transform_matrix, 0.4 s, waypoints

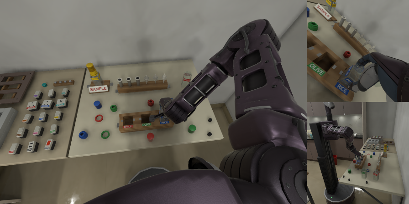R 384 -165 106, -1 0 -100, 98 -19 -1, 50, tips 13 8 104, 19 71 105, 5 71 106, -8 35 48, -18 35 43. Base. Head -19 58. Camera 117 -25 661, 51 -17 -84, -32 -95 0
matrix: 0.193 0.981 -0.006 0.384 0.981 -0.193 0.000 -0.165 -0.001 -0.006 -1.000 0.106; gripper: 0.050; thumb: 0.013 0.008 0.104; index: 0.019 0.071 0.105; middle: 0.005 0.071 0.106; ring: -0.008 0.035 0.048; little: -0.018 0.035 0.043
base: 0.000 0.000 0.000
head: -0.325 1.004

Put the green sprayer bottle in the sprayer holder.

matrix: 0.189 0.982 -0.002 0.384 0.982 -0.189 -0.001 -0.165 -0.001 -0.002 -1.000 0.114; gripper: 0.052; thumb: 0.013 0.007 0.104; index: 0.019 0.072 0.105; middle: 0.005 0.071 0.105; ring: -0.008 0.034 0.052; little: -0.018 0.033 0.047
head: -0.323 1.005
